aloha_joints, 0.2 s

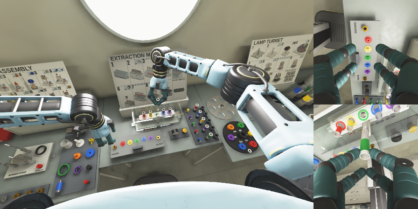R joints 80 13 -90 60 -77 93 -26, 485 -41 225, -36 10 -93, -29 -96 1, 11, tips 19 -15 130, 19 12 131, -19 8 129, -19 -6 128. L joints 104 57 -125 134 -101 69 84, 332 187 205, 0 0 -100, 99 13 0, 31, tips 19 23 131, 19 -23 131, -19 -23 131, -19 23 131. Torso joints 828. Base. Head -5 55. Camera 126 -5 717, 57 -5 -82, -9 -100 0
[1.821, 0.997, -2.175, 2.346, -1.758, 1.197, 1.470, 0.27, 0.019, 0.023, 0.131, 0.019, -0.023, 0.131, -0.019, -0.023, 0.131, -0.019, 0.023, 0.131, 1.400, 0.227, -1.574, 1.056, -1.351, 1.626, -0.450, 0.09, 0.019, -0.015, 0.130, 0.019, 0.012, 0.131, -0.019, 0.008, 0.129, -0.019, -0.006, 0.128, 0.828, 0.000, 0.000, 0.000, -0.089, 0.961]

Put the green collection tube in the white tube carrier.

[1.821, 0.997, -2.175, 2.346, -1.757, 1.197, 1.469, 0.27, 0.019, 0.023, 0.131, 0.019, -0.023, 0.131, -0.019, -0.023, 0.131, -0.019, 0.023, 0.131, 1.344, 0.197, -1.593, 1.006, -1.375, 1.559, -0.449, 0.00, 0.019, -0.010, 0.129, 0.019, 0.004, 0.128, -0.019, 0.006, 0.127, -0.019, -0.006, 0.128, 0.828, 0.000, 0.000, 0.000, -0.092, 0.960]
